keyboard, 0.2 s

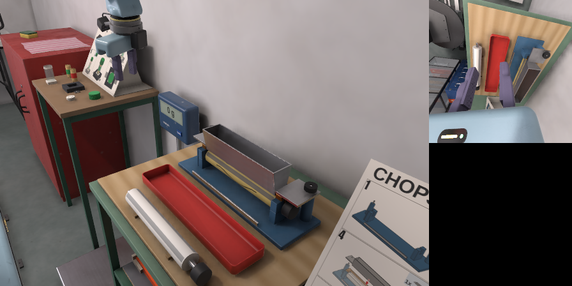R -194 225 756, -4 99 10, 49 -7 87, 35. Base. Camera 533, 0 49 87, 100 -1 0

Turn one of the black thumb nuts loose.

> d40 f25 w20 k1
